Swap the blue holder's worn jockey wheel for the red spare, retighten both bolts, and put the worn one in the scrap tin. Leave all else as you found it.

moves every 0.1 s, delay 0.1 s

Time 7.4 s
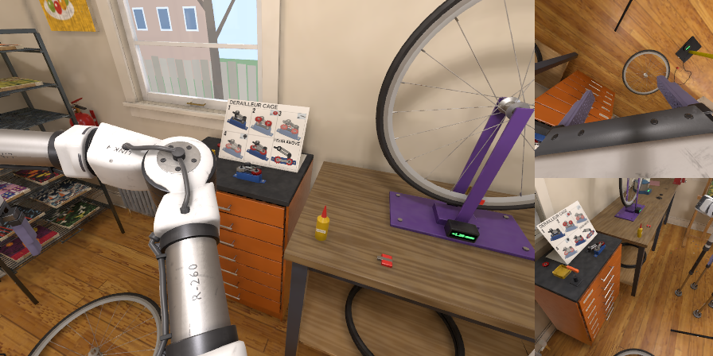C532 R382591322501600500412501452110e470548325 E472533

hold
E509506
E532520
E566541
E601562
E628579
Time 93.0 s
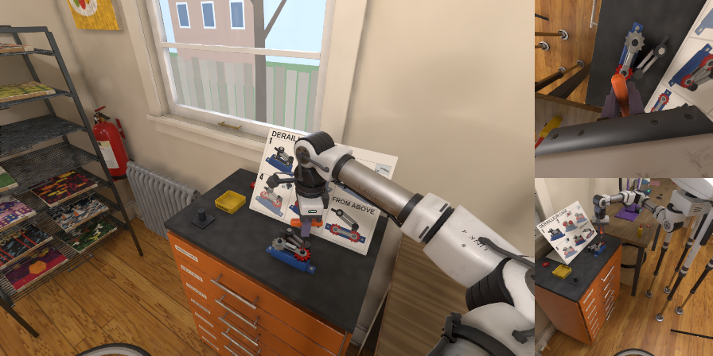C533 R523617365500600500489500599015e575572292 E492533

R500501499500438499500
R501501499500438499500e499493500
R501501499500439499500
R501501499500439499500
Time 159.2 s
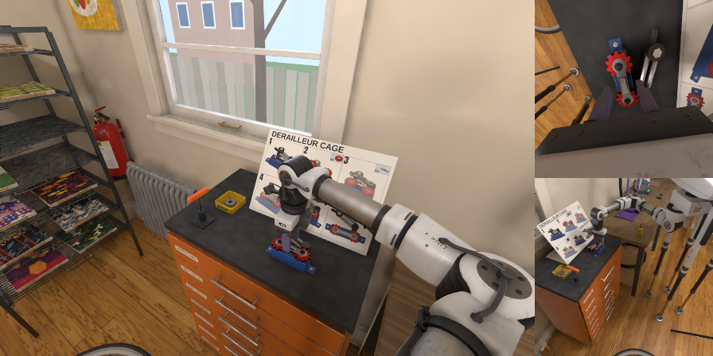C533 R515633371501600501552499586042e571579299 E492533

R468486519500480500500
R457486524500474500500
R451486527500471500500
R449486527500470500500
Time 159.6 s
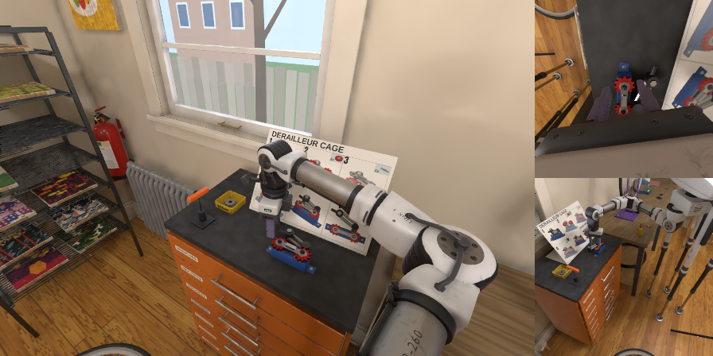C533 R501627378500600500524500597045e563576309 E492533

R449486528500470500500
R450486528500470500500
R450486528501470500500
R450486528501469501500
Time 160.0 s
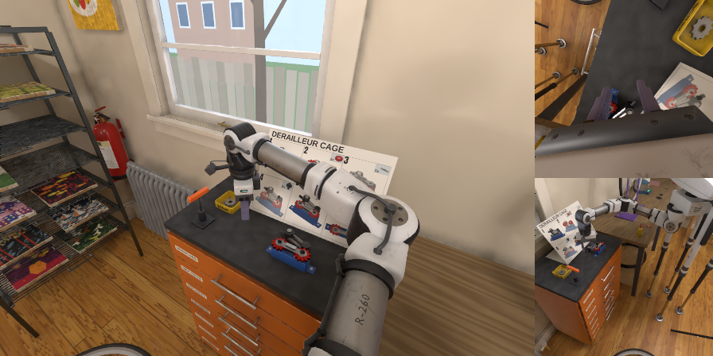C533 R481621390500600499482501598045e545573324 E492533

R450485528501469501500
R450486528501470500500
R452487527501471500500
R455488525501472500500
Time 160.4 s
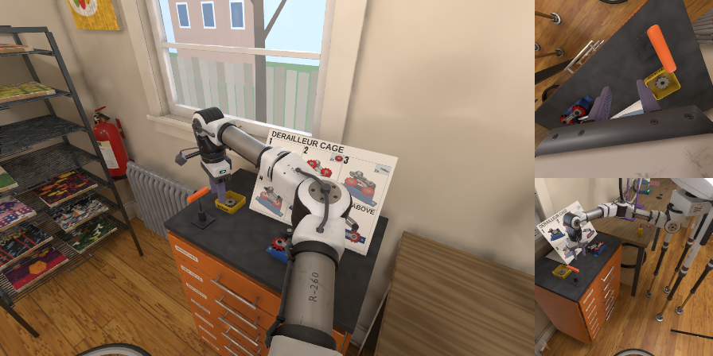C533 R460615401500600499442500581045e522570333 E492533

R464491521501476500500
R472495516501480500500
R482499511501488500500
R489502507
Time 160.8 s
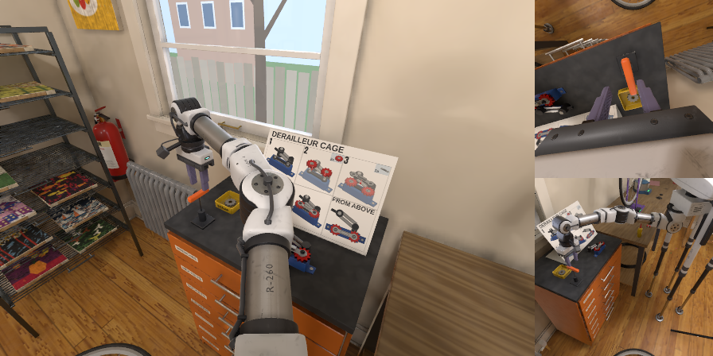C533 R446612409499600499419500558045e499569336 E492533

R496502504
hold
hold
R500500500
hold
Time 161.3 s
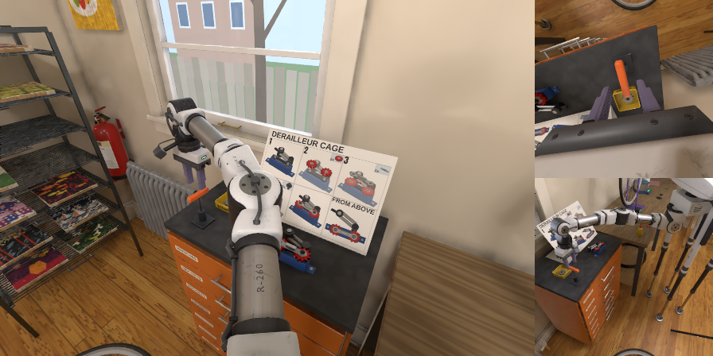C533 R444612410499600500418500557045e494569336 E492533

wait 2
R500509499500500500491
R500518498500500499500
R500526498
R499527499
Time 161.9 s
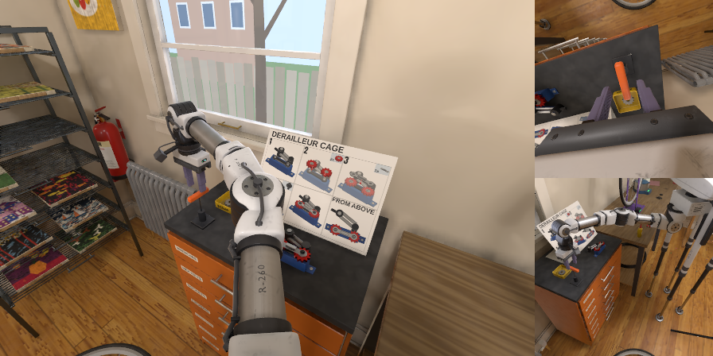C533 R444616410500600500418500557042e495571337 E492533

R499526499
R500523500
R500518500
R501512500
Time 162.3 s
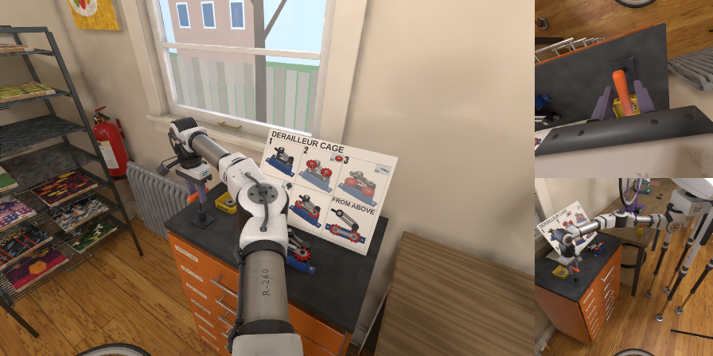C533 R444626409500600500418500557036e497576337 E492533

hold
R500501500
hold
R499500500500500500464
hold
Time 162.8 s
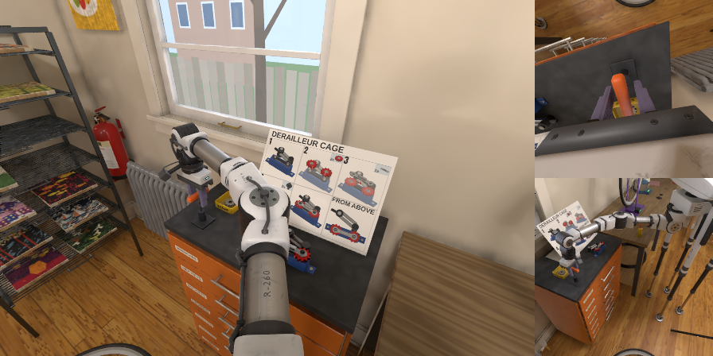C533 R444629409500600500418500557036e498577338 E492533

hold
hold
hold
hold
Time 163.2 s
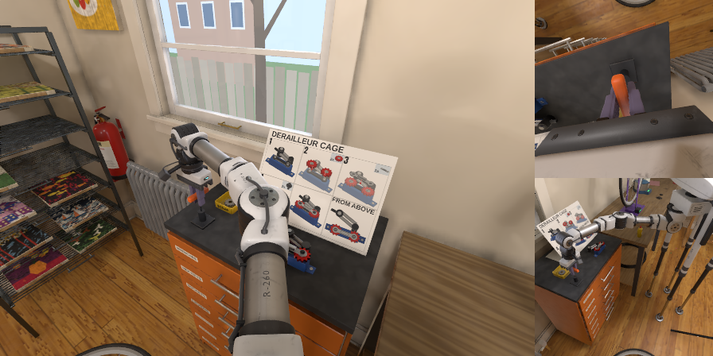C533 R444629409500600500418500557015e498577338 E492533

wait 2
R500489500
R501478500
R502465499
R504461498500499500500
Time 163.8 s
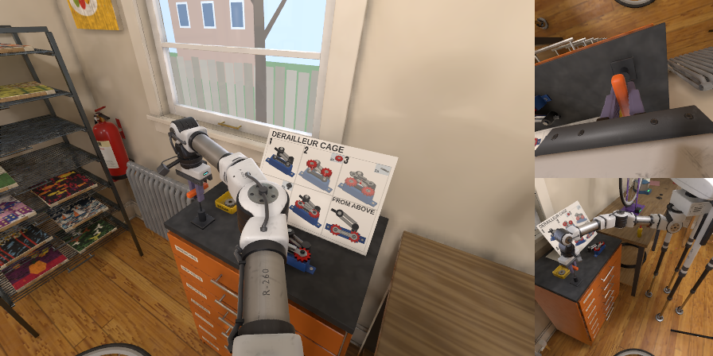C533 R444622409500600500418500557015e497573337 E492533

R514466493500497500500
R525477486499495500500
R539489480499492500500
R547495476499490500500
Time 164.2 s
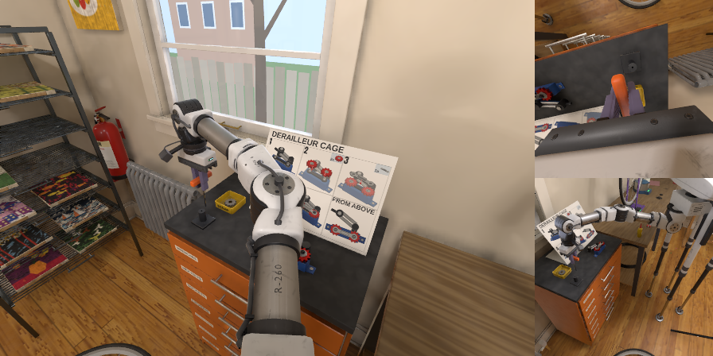C533 R453611405500600500414500551015e509568335 E492533

R551499473500489500500
R552499472499489500500e560505482
R552499472499489500500
R552499473499489500500
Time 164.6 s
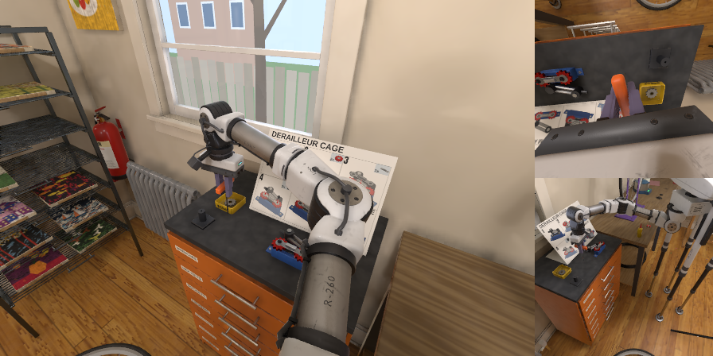C533 R472611395500600500408500539015e529569331 E492533

R552500473499489500500e549494471
R551499473499489500500e546489467
R549499474500490500500
R545500476500490500500
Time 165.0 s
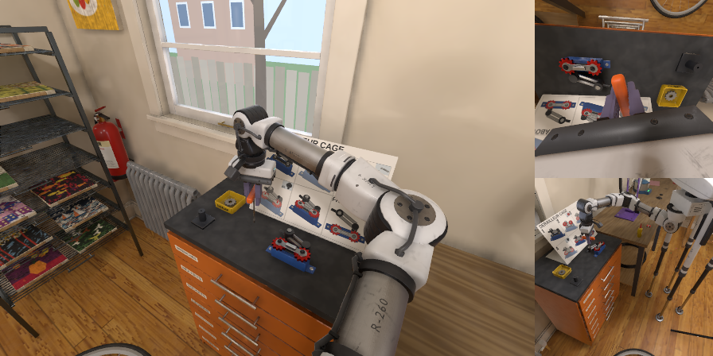C533 R493610384500600500403500525015e549567319 E492533

R538503480499492500500
R529504484499493500500
R518505490
R510505495
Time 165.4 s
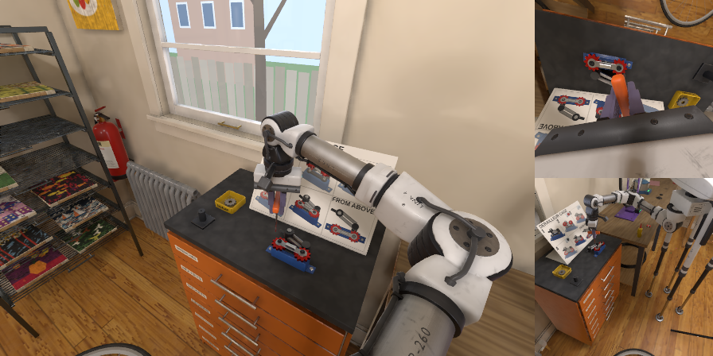C533 R507611376500600500401500514015e562568308 E492533

R504504498
hold
hold
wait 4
R501502499500494500500
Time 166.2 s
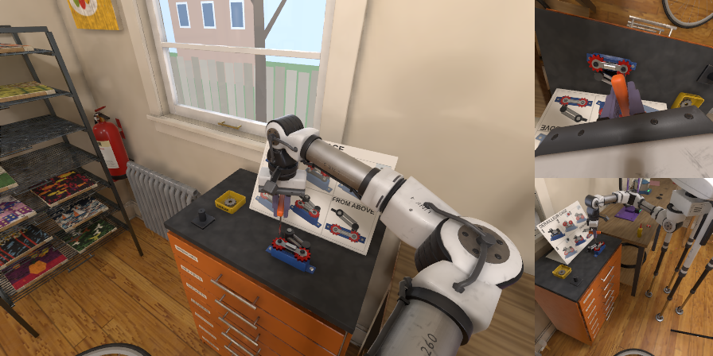C533 R509612375500600500401500514015e564569306 E492533

R501505498500488499500
R501506498500485499500
R500506498500485500500
R500506498500487500500
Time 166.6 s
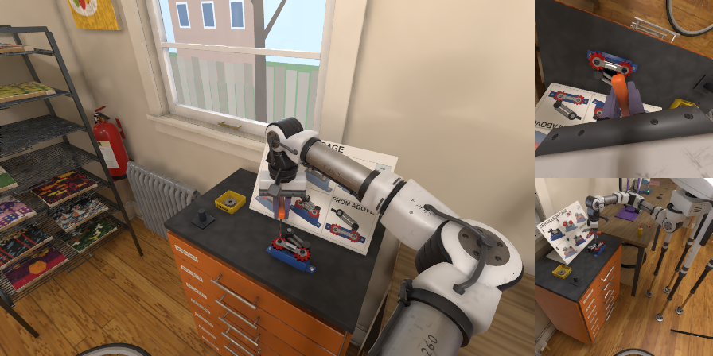C533 R509614375501600500400501500015e565570306 E492533

R500507499500490500500
R500507499
R500506500
R500504500
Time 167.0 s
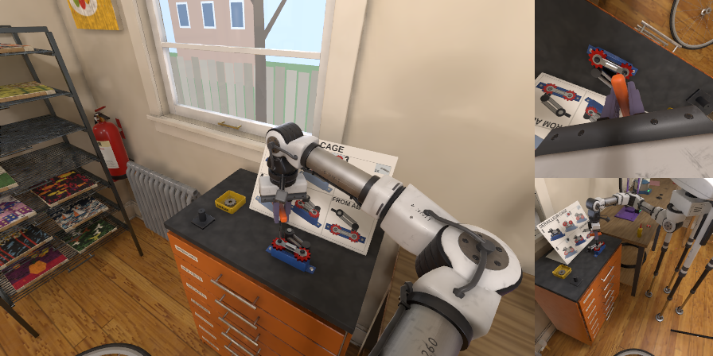C533 R509617374500600500401500486015e565572306 E492533

hold
hold
R500502500500524500500
R499501500500548500500
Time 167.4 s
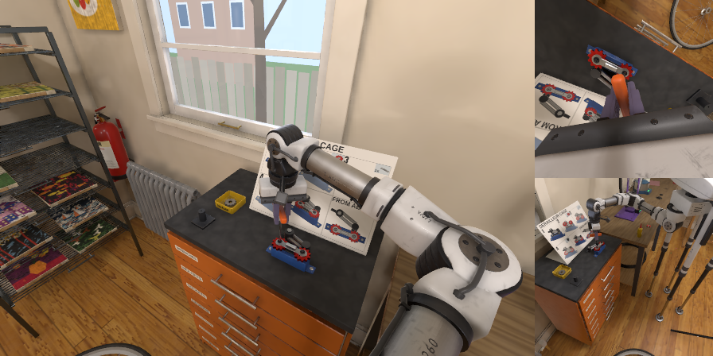C533 R509617374500600500401500488015e566572306 E492533

R499501500500561500500
R499501501500562500500
R499501501500561500500
R500501501500561500500
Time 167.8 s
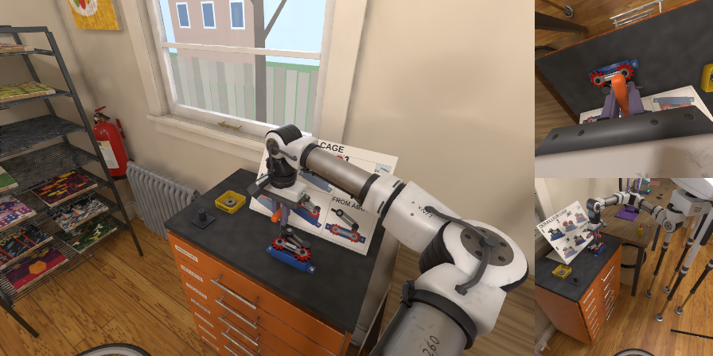C533 R508617374500600500433500574015e565568305 E492533

R500501502500561500500
R500501502500562500500
R501501502500562500500
R501501501501561500500
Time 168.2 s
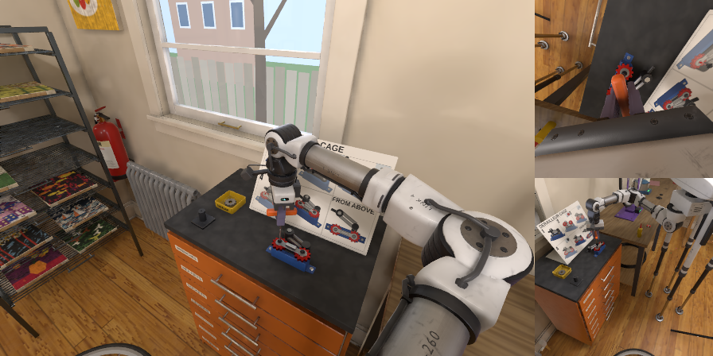C533 R508617375500600499502501600015e564565305 E492533

R500501501501561499500
R501502502500561499500
R501501501500561500500
R502501501500562500500
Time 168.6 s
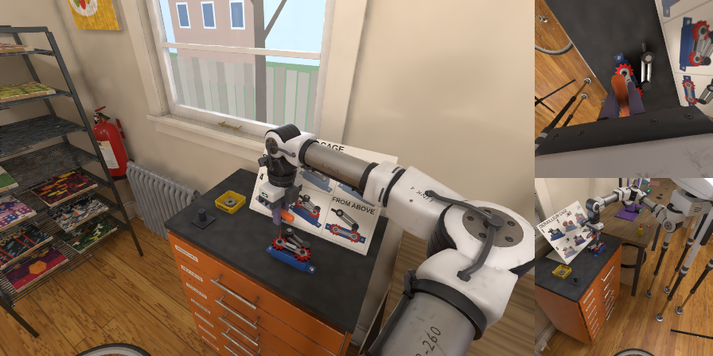C533 R508617375500600500577500563015e564561304 E492533

R502501501500562500500
R502501501500561500500
R501502500500561499500e499497500
R501502500500561499500e501502500
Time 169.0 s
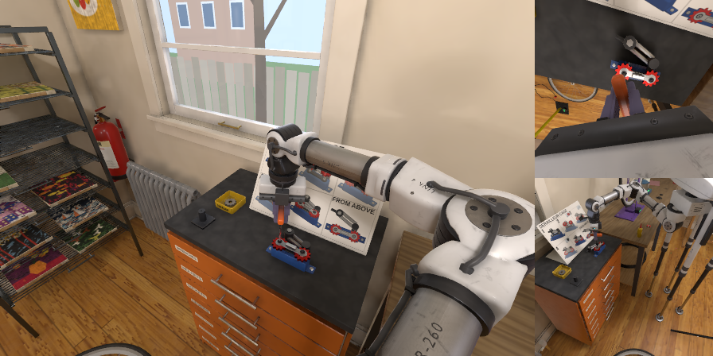C533 R509617375499600500598500482015e562555303 E492533

R502502500500561500500
R501501500500557500500e502504500
R501498500500534500500
R500495500500505499500
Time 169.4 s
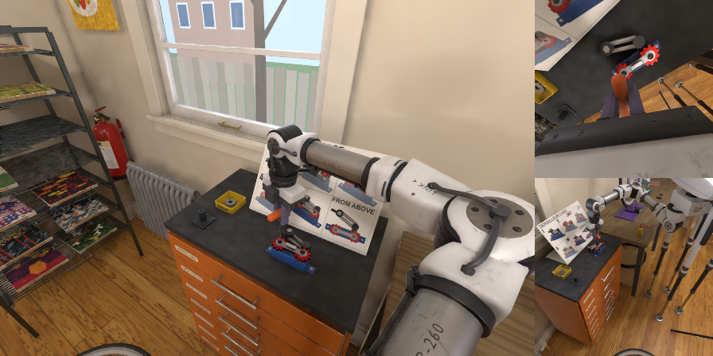C533 R509618375500600500552500415015e563557303 E492533

R501493501500473500500
R499493501500452499500
R499496501500442500500
R499498501500440500500
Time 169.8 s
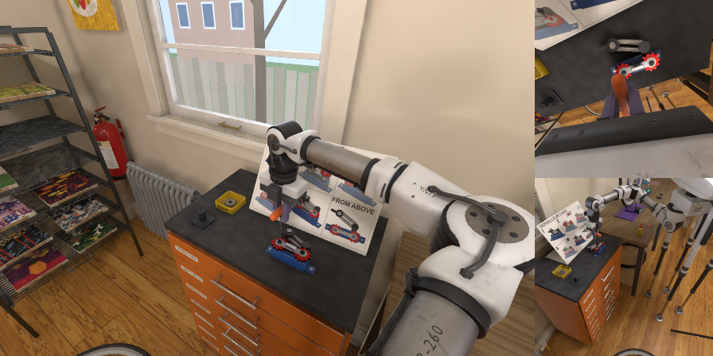C533 R509615375500600500584499446015e563558304 E492533

R499497500500440500500
R498497499500440499500e500506502
R499497500500440500500
R499498499500439500500
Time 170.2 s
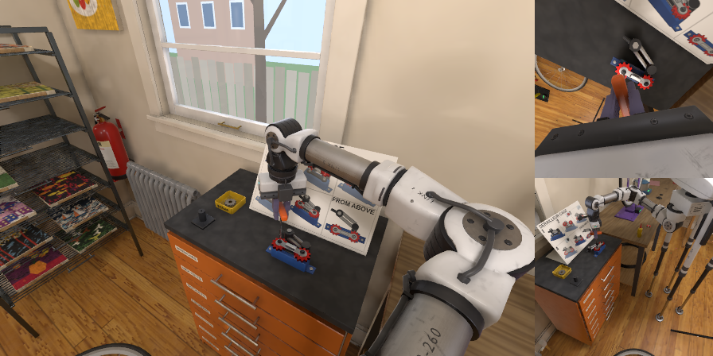C533 R508614375501600500596499528015e564562305 E492533

R500498499500440500500
R500499499500440500500
R500500499500440500500
R499500499500439500500
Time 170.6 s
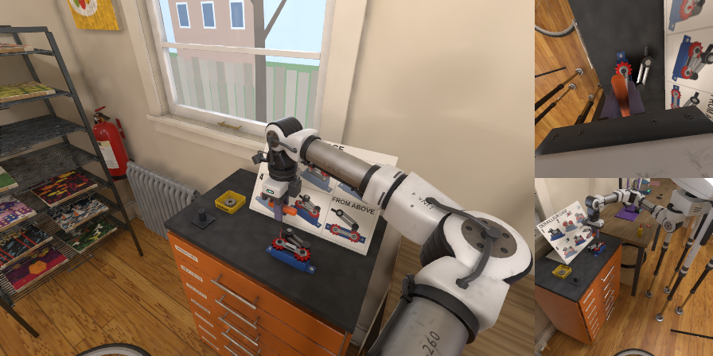C533 R508613375500600500542500591015e564565305 E492533

R499500499500440499500
R500500499500440499500
R501500499500440500500
R501500499500439500500
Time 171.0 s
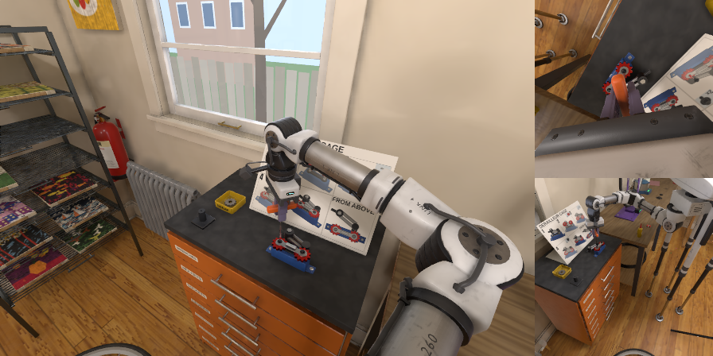C533 R508613375500600500459500591015e564569306 E492533

R502500499500439500500e501496498
R500500499500440499500
R501500500500440499500
R501501500500444500500
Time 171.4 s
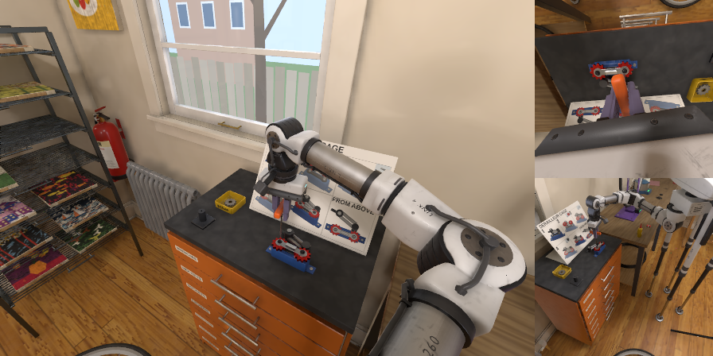C533 R509614374500600500402500519015e565570306 E492533

R501500500500463500500
hold
hold
R500500500500500500500
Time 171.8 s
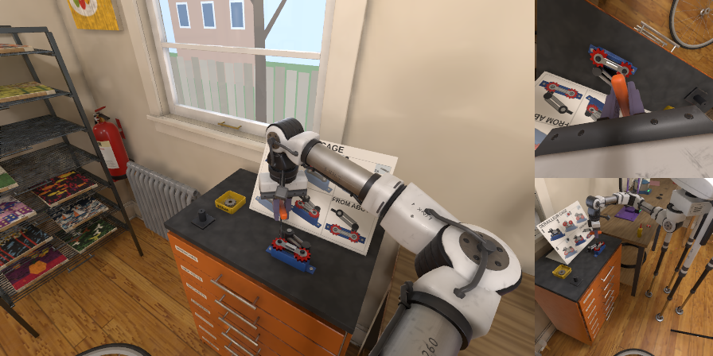C533 R509614374500600500401500486015e565572306 E492533

hold
hold
R500505500
R499510500
R500512500
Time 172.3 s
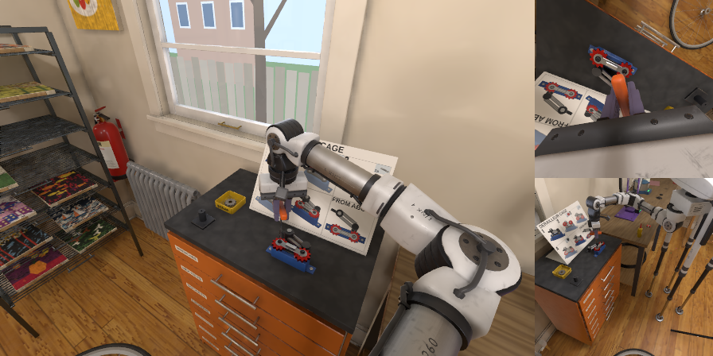C533 R509615374500600500401500486015e565572306 E492533

R500509500
hold
hold
R500502501499524500500
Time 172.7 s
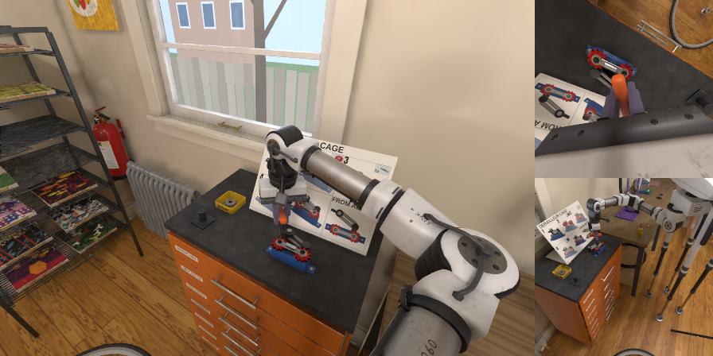C533 R509618374500600500401500486015e566574306 E492533

R499502501499548500500
R499502500500560500500
R499502501500561500500
R499502501500562500500
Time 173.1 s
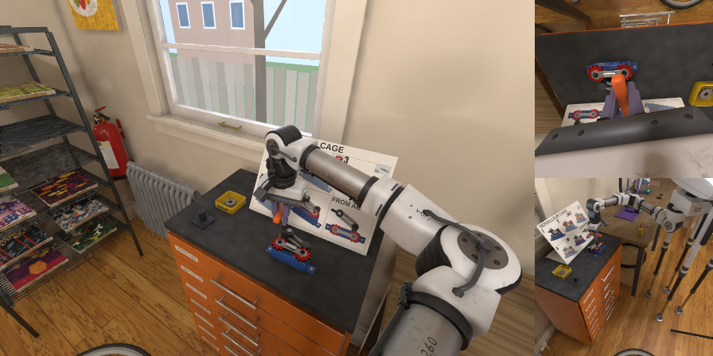C533 R508618374500600500412500547015e565572306 E492533

R499502501500562500500
R500502502500562500500
R500502502500562500500
R500502502500562500500
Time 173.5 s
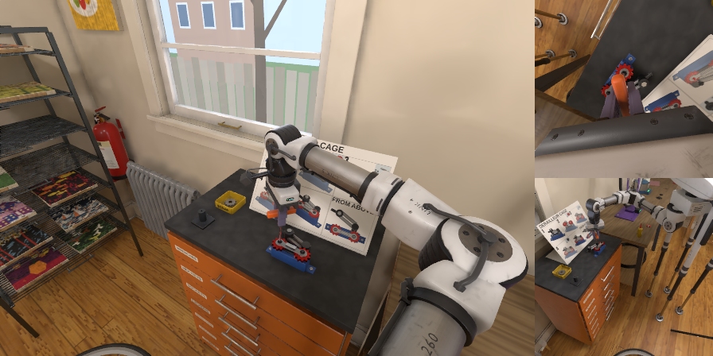C533 R508618375500600499479501598015e565568306 E492533

R500502501501562500500
R501502501501563500500
R501502502500562500500
R501502501500562500500
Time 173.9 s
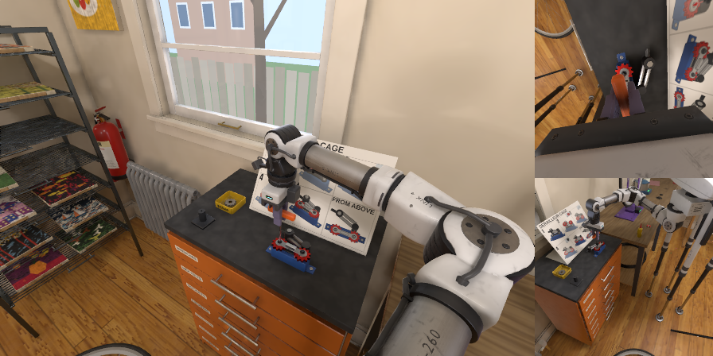C533 R508618375500600500562500579015e564564305 E492533

R501502501500562500500
R501502500501562500500
R501502501500562500500
R501502500500562500500
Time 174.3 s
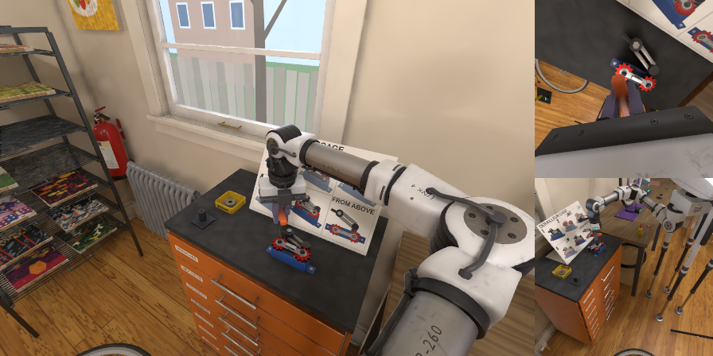C533 R509618375500600500600500493015e563557303 E492533

R501502500500562500500e499496499
R501502500500562500500
R501501500500558500500
R500498500500534500500e498494499
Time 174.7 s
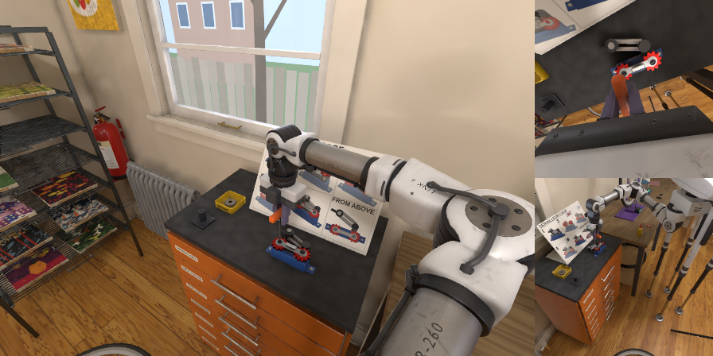C533 R509618375500600500560500420015e562554303 E492533

R500495500500505500500
R500495501500474500500
R500497501500452500500
R500500500500442500500
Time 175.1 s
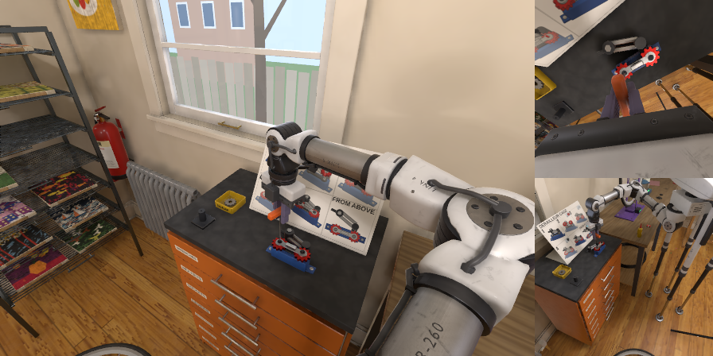C533 R509616375500600500578500438015e563556303 E492533

R499501501500440500500
R498500500500440499500
R498500500500440499500
R499500499500440500500
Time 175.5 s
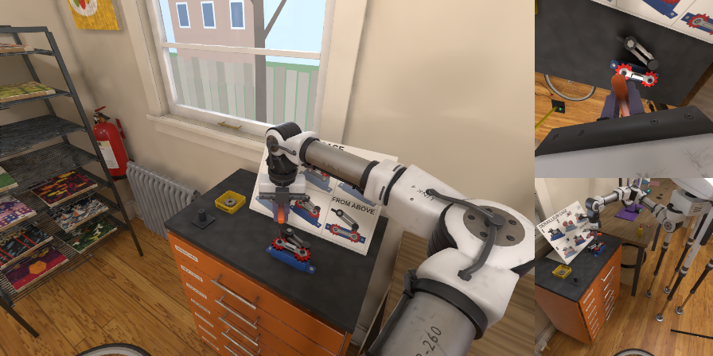C533 R508616375501600500600499507015e563560304 E492533

R500500500500440500500e501506501
R500500499500440500500
R499500499500440500500
R499500499500439500500
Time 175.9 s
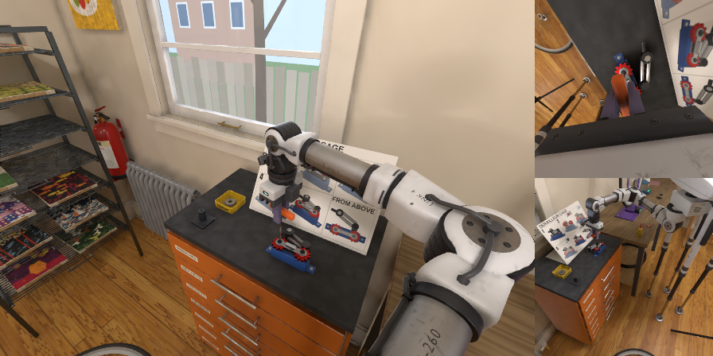C533 R508616375500600500561500580015e564563305 E492533

R499500499500439499500
R500500499500440499500
R501500499500440500500
R501500499500440500500
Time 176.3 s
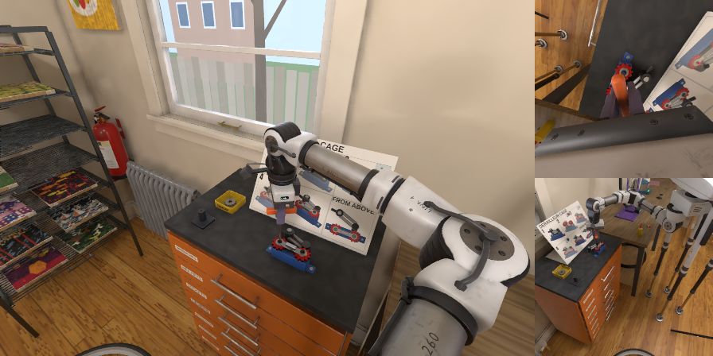C533 R508616375500600500480500598015e565567305 E492533

R501500499500440500500
R500500499500440499500
R501500499500439499500
R500500500500439499500
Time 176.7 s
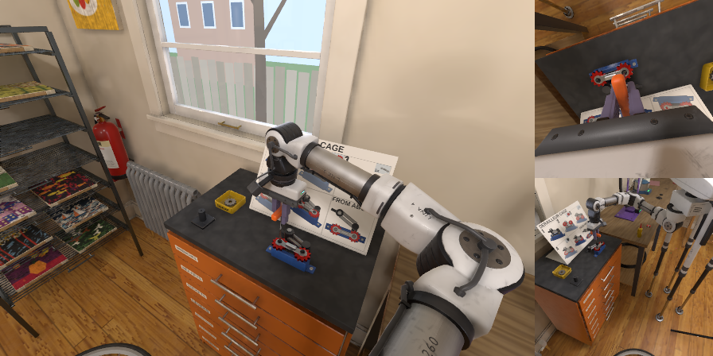C533 R508616374500600500413500549015e565571306 E492533

R501501500500444500500
R501504501499464500500
R501506500500485500500
R500505500
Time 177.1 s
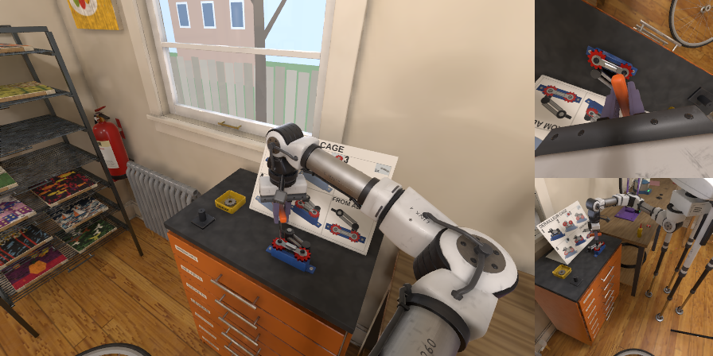C533 R509617374500600499401500487015e565574306 E492533

hold
hold
R500502500500525500500
R499502500500549500500
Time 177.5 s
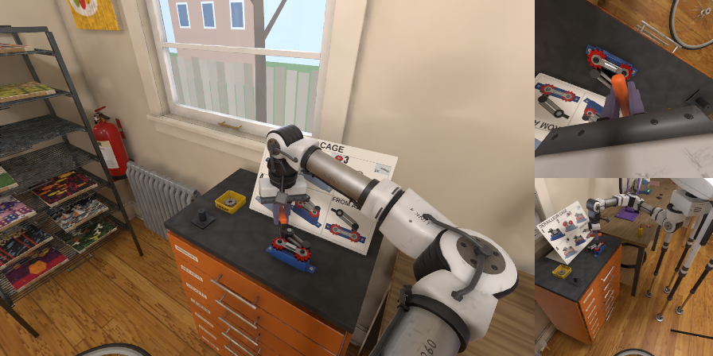C533 R509617374500600500401500488015e565574306 E492533

R499502500500561500500
R499502500500562500500
R499502501500562500500
R499502501500562500500
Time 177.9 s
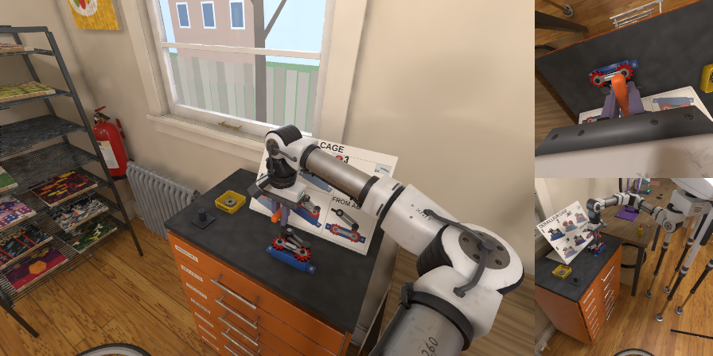C533 R508617374500600500425500566015e565571306 E492533

R499502501500562500500
R500502501500563500500
R501502501500563501500
R501502501500563501500e500495499
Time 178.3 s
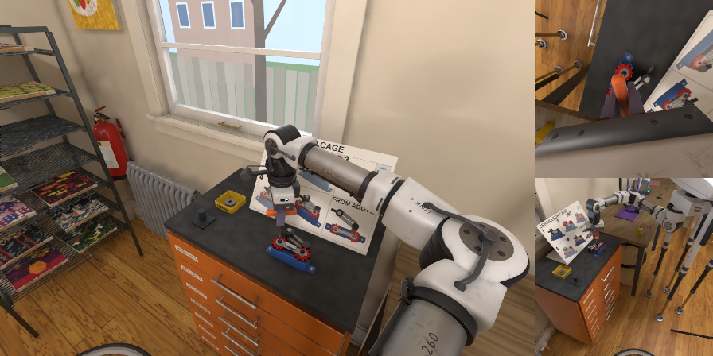C533 R508617375500600500501500600015e565567305 E492533

R500502501500562500500
R501502501500562500500
R501502501500562500500
R501502501500563500500
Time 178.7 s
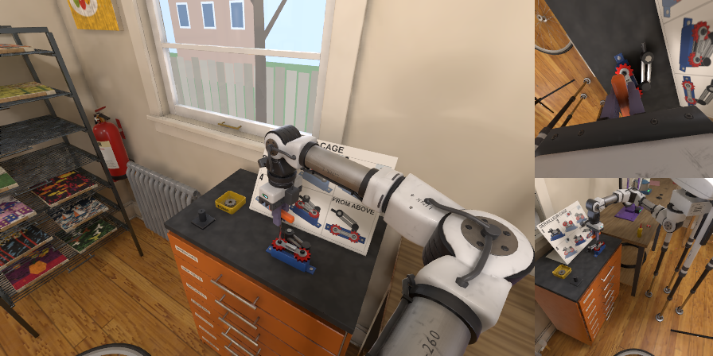C533 R508618375500600500577500564015e564565305 E492533

R501502501500563500500
R501502500500563500500
R501502500500562500500
R501502500500562500500
